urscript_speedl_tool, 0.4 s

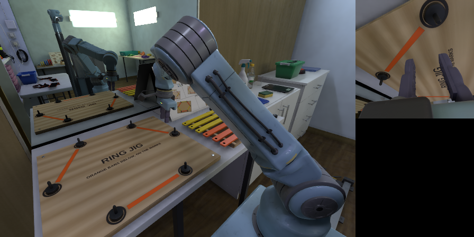R -73 305 640, -12 99 -7, 48 0 -88, 33. Base. Camera 399, -1 44 90, 100 3 0

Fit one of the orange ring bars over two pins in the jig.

speedl(in_tool([0.219, 0.059, -0.005, -0.02, 0.15, -0.25]), a=5)
rq_move(137)
set_base([0.000, 0.000, 0.000])
